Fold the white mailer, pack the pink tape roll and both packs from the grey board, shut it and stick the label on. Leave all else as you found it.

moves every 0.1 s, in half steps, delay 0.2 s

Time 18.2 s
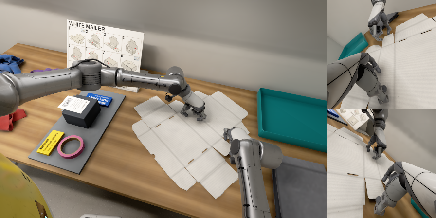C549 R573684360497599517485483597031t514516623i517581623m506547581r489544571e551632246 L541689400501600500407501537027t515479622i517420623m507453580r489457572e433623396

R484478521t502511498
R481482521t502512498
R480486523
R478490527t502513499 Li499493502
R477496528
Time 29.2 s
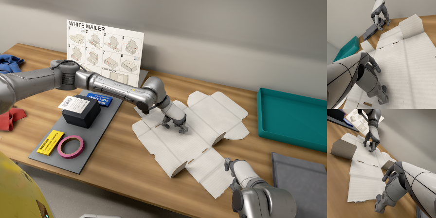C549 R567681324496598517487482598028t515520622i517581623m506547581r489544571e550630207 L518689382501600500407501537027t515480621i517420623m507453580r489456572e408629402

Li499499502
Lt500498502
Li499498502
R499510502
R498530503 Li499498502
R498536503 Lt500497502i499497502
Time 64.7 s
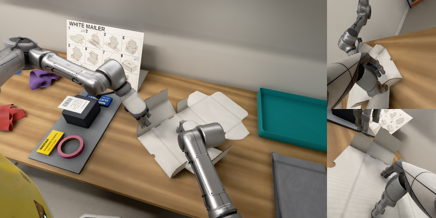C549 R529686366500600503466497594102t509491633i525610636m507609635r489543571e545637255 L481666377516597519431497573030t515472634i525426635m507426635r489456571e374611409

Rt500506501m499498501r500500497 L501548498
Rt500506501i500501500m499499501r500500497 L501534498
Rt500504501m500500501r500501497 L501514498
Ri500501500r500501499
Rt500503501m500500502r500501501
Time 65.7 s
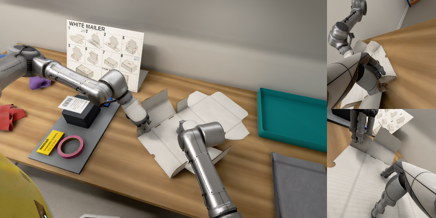C549 R529686367500600502465498594101t509492634i525608636m507609634r489544567e545636255 L481677377516597519431497573022t516468634i525430636m507430635r489456571e374617407

Rt500504501m500500501 Li500506500m500505500
Rt500503501i500503499 Lt501496500i500506500m500505500
Rm500501501r500500501 Lt501496500i500506500m500505500
Rt500502501 Lt501496500i500506500m500505500
Rr500500502 Lt501496500i500506500m500505500
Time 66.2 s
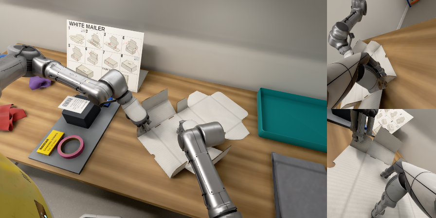C549 R529686367500600502466498594100t509491633i525607637m507608634r489544566e545636255 L481677377516597519431497573008t516462634i525439636m507438635r489456571e374617407

Rt500503501 Lt501496500m500505499
Rt500504501 Lt501493498i499505498m499503498
Rr500500499 Lt502478490i497511494m499509494r500500497
Rt500503501 Lt505465482i495517491m498515491
L504496500t505463480i495520490m499517490r500500497
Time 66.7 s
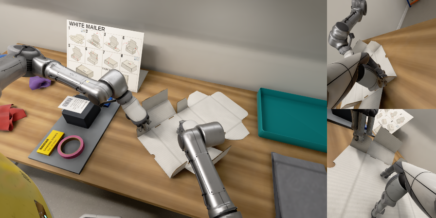C549 R529686367500600502466498594100t509492634i525607637m507609634r489544568e545636255 L481677377516597519431497573000t517459635i526444636m507443635r489456571e374617407

Rt500502500r500500501 L507490499499500502500t505463480r500500497
Rt500503501 L512486502497500505500t505464481r500500497
Rt500503501 L519484511496500507500t505464480i496520490r500500497
Rt500503501 L523482516494500506500t504464480r500499497
L527480518494498506500t504464480r500499497
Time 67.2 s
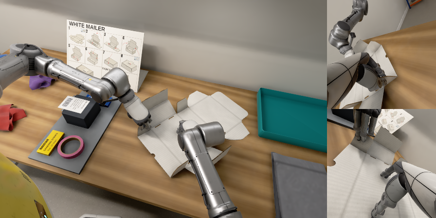C549 R529686367500600502466498594100t509492634i525607636m507609634r489544568e545636255 L483675377513598517432497573000t517457634i524444635m505443634r489456566e376616408

Rt500504501i501501500m500499502 L530482520493498508500t504464481m501517490r500499497
Rt500505501i501500500r500500498 L531488522493500508500t504464481r500499498
Rt500503501i501500500 L533494523493498508500t504464480i496518491m500519489r500499498
Rt500502500i501500500m502498501 L537500524494498506500t504464480r500499499
Rt499500500m502498501 L537508524493500508500t503464480i496518491r500499499
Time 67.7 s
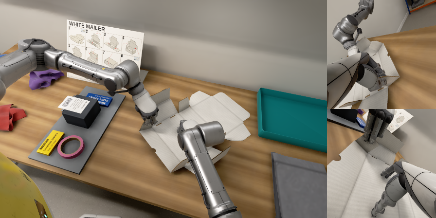C549 R530686367501600502466498594100t509494634i525609636m504611634r489544567e545636256 L489673382505599510432496573000t517457633i525445635m505442635r489455561e385612410

Rt500501500 L536514525493498508500t503465481
Rt500504501i500498501m503495502 L533520523493498508500t503465481
Rt500507502i500496501m503494502r500501498 L529524521493500508500t503465482m497520488
Rt500505501i500498501m503495502r500500497 L526528519493498508500t503465481i495517492
Rt500503501m503496502r500501497 L522528515494498506500t503465481
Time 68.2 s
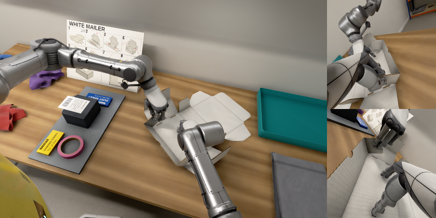C549 R530686367501600502467499594100t509494634i525608636m504612634r489544566e545636256 L498673388498600502432497573000t517457633i525446635m508442636r489454560e397612411

Rt500502500i500501499m502497501r500500499 L516526512495500504500t503464481
Rt500501500m502498501r500500501 L513528510497500505500t503464481i494516492m498520487
Ri500501500r500499503 L508526507498498503500t503464481
Rt499500500 Lt503465481i495517492
Rr500500503 L499512497502500501500t503465481i498519491
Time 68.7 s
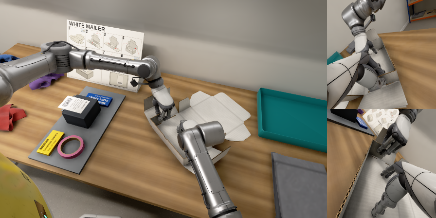C549 R530686367501600502466499594100t509494634i525609635m504611634r489545564e545636256 L503677392492600497432497573000t517457633i524445635m507442636r489453560e405614409

Ri500501500 Lt503465481
Rm503499502r500500502 Lt501481492i498509496m499511494
Rt500499500 Lt500499500i497500500m500501500
Rr500499501 Lt500501500i497499500m500499500
Rr500500501 Li499499500
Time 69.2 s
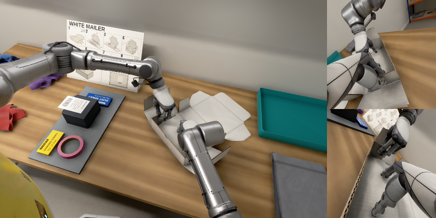C549 R530686367501600502466499594100t509494634i525609636m504611634r489544568e545636256 L503678392491600497432496573000t517458633i524445635m507442636r489454560e407614409

Rr500500501 Lt500499499i499499500m500499500
Lt500500499i499499500m500499500
Lt499504500i499495500m500495500r500500501
Lt499509500i501485500m500491499r500502505
Lt499506501i503490500r500503507
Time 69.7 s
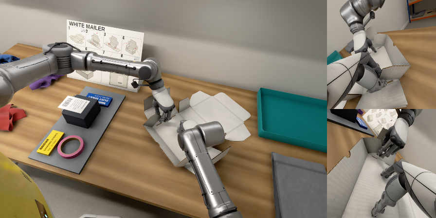C549 R530686367501600502467498594100t509494634i525609636m504611634r489544569e545636255 L503679392491600497431496573003t517460633i522443635m507440636r489453560e406615409

Li503495500m500496500r500503507
Lr500501506
Li501501500
L502480501t499503500i501497500m499497500
L505446503t499505500i501494500m499495500r500500501
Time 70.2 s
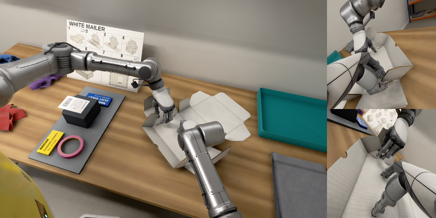C549 R530686367501600502467498594100t509494634i525609636m504611634r489544569e545636255 L503679392491600497431496573019t516467634i525432635m507432635r489457570e406615409

L515432511t499505500m500495500
L527444522501500498500i500497500
L545464535502500497500
L558484547502500497500
L568496555505500496500
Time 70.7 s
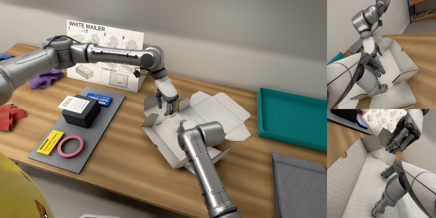C549 R530686367501600502466498594100t509494634i525609636m504611634r489544569e545636255 L507667396493600498431497573030t515472634i526426635m507426635r489457571e408609410

L571500557505500496500e584488479
L568500555506500497500
L563498552507500495500
L548500541
L527500525504500498500
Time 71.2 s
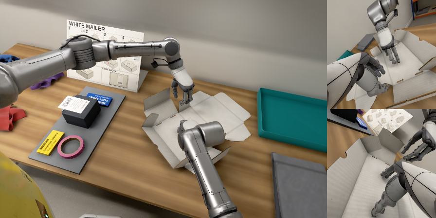C549 R530686367501600502467498594100t509494634i525609636m504611634r489544569e545637255 L525666411496600500431497573030t515472634i526426635m507426635r489457571e428606406

L510500510
hold
L500500500
hold
hold
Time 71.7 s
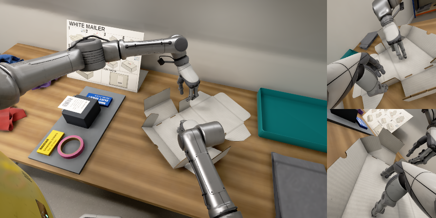C549 R530686367501600502467498594100t509494634i525609636m504611634r489544569e545637255 L531666416497600502432497573030t515472634i526426635m507426635r489457571e438605402

L510522503501504498500
L517546507501508498500
L514552503
L506544501502502501500
L500526500502502501500
hold
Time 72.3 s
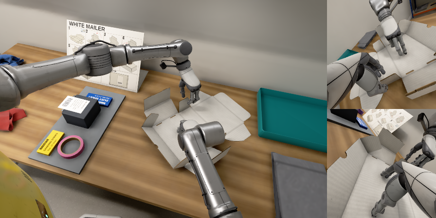C549 R530686367500600502467498594100t509494634i525609636m505611634r489544569e545637255 L534673417498600502434497575030t515472634i526426635m507426635r489457571e445607396

hold
Lt500498500i500502500m500502500
Lt501495500i500505500m500505500
Lt501495500i500505500m500505500
Lt501496500i500505500m500505500
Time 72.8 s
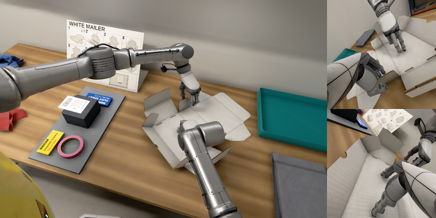C549 R530686367501600502467498594100t509494634i525609636m505611634r489544569e545637255 L534677417498600503435497576028t515471634i526427635m507427635r489457571e448608394

Lt501496500i500505500m500505500
Li500505500m500505500
Lt501496500i500505500m500505500
Lt501496500i500506500m500505500
Lt501496500i500506500m500505500
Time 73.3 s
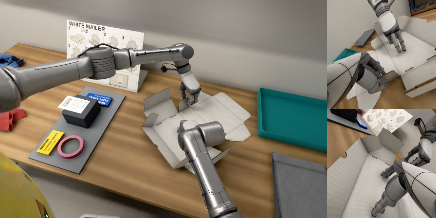C549 R530686367501600502467498594100t509494634i525609636m505611634r489544569e545637255 L534677417498600503435496576013t516465634i526436636m507436635r489457571e448608394

Lt501496500i500506500m500506500
Lt501496501i500505500m500506500
Lt500500499i500502499m500501499
Lt501485494i498507497m499506496r500500499
Lt504470486i496513494m498513492r500500497
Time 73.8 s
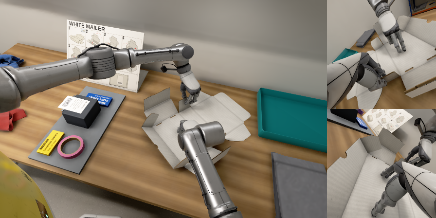C549 R530686367501600502467498594100t509494634i525609636m505611634r489544569e545637255 L534677417498600503435497576001t517461635i526444636m507443636r489457571e448608394

Lt505462480i495518491m498518489
L497492494501500498500t504464481r500500497
L494488490502500497500t504464481i496519491m499519489r500500497
L488484489506500494500t504465481r500500497
L481480485507500492500t504465481r500499497e444502533
